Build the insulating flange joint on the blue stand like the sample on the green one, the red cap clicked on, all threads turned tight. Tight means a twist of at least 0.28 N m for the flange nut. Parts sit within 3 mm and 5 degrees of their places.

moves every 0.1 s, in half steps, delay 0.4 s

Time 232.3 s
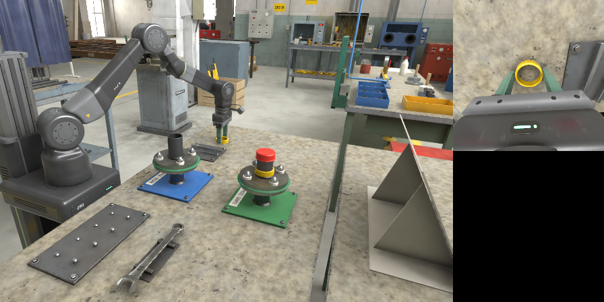C523 R497627576500600500463500407055e430516540

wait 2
R499474496
R495446489
R486428466
R478422441
R472424424
R469432417
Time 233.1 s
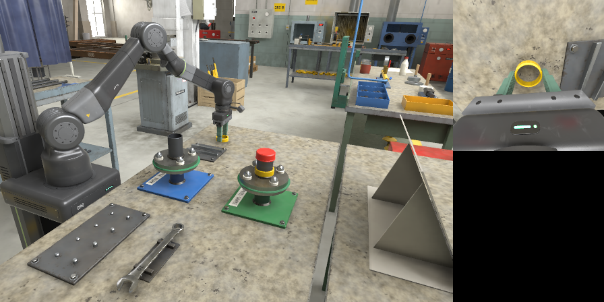C523 R497622575500600500463500407055e428513538

R468438413
R467442411
R467444409
R467444409
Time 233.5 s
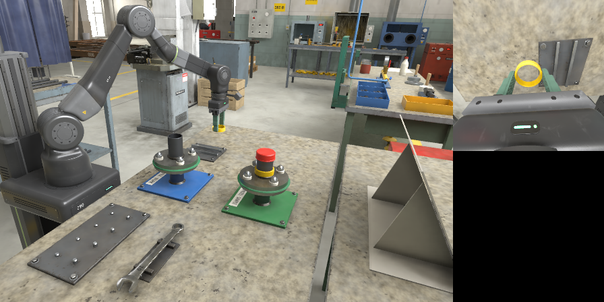C523 R492606560500600500463500407055e420499525

R465444410
R465444410
R467444409
R467446409498502500500
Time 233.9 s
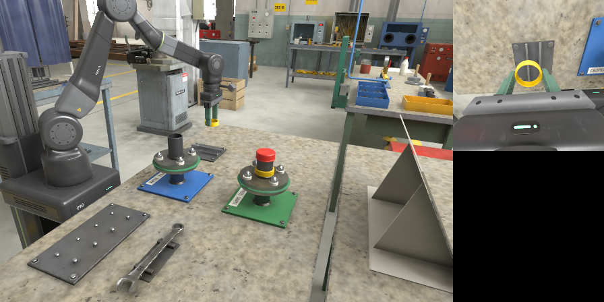C523 R484593540500600500463500407055e409488512

R465448410
R463450408
R462456404
R461464402
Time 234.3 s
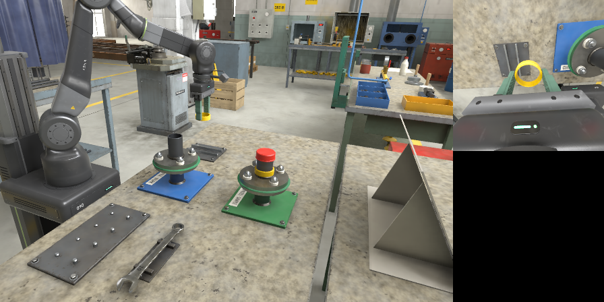C523 R477581520500600500462500407055e397481499

R458478399
R459494401
R464518412
R472538431
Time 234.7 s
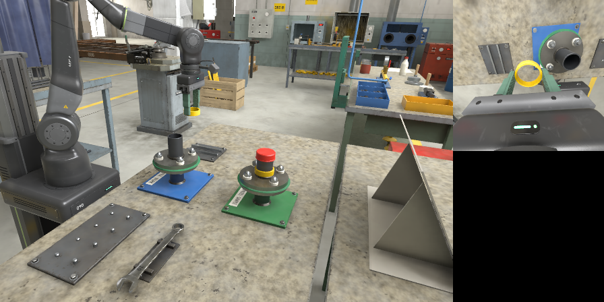C523 R468572500500600500462500407055e384477490

R484542458
R494538483
R497528497500500500500
R498516500
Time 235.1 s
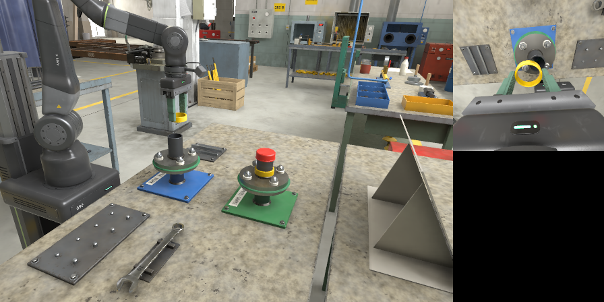C523 R460575481500600500462500407055e377476486

R500506500
R500504500
hold
hold
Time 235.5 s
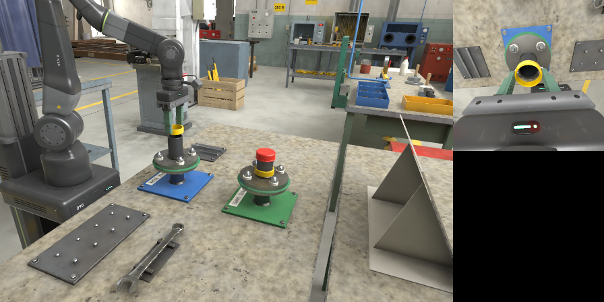C523 R459581479500600500462500407055e380476486

hold
R500514498
R500532498
R500540500
R500540500
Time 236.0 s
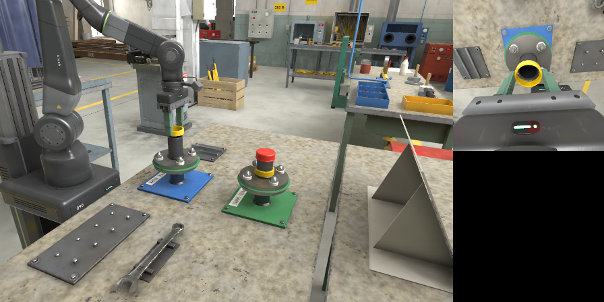C523 R459582479500600500462500407055e380476486

R498538498
R498538498
R500538500
R500538500
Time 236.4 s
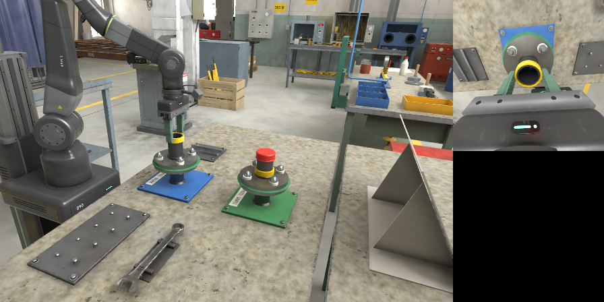C523 R460590479500600500462500407055e386477486

R498526500
R498514498
R498506498
hold
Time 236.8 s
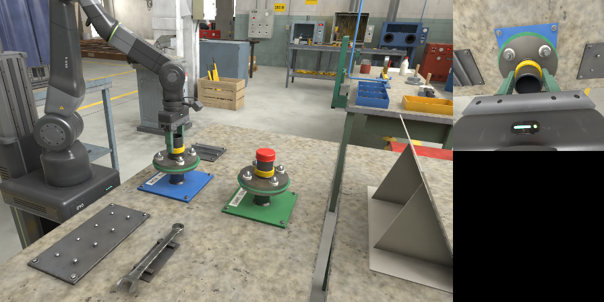C523 R460599479500600500462500407055e392478487

hold
R500500500
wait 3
R498500498500500500511
hold
hold
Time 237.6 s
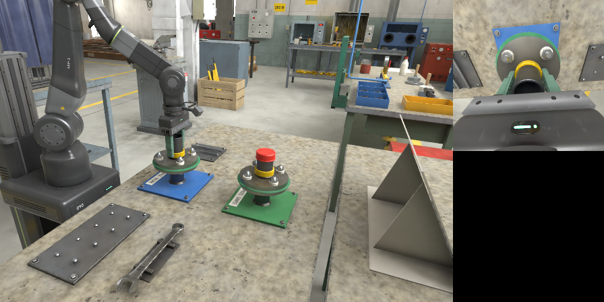C523 R460600478500600500462500407055e393478487

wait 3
R500490500
R498470500
R498450500
R498438500
